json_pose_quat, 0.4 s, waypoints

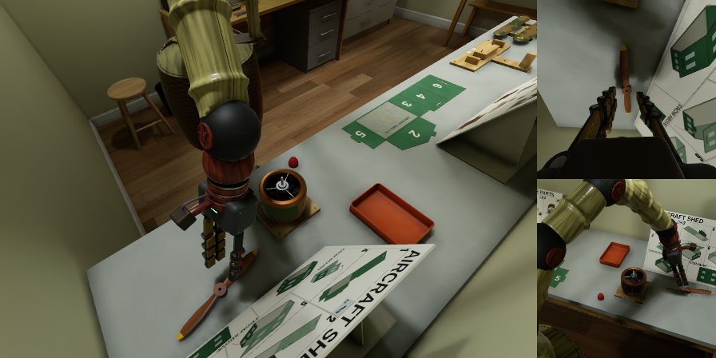R 747 -59 87, 22 -26 -94, 83 56 4, 41. Base. Camera 965 9 567, -63 11 -77, 26 96 -7
{"arm": {"position": [0.747, -0.059, 0.087], "rotation": [0.162, 0.463, 0.869, -0.064], "gripper": 0.041}, "base": [0.000, 0.000, 0.000]}

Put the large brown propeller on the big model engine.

{"arm": {"position": [0.767, -0.083, 0.028], "rotation": [0.166, 0.450, 0.874, -0.079]}}
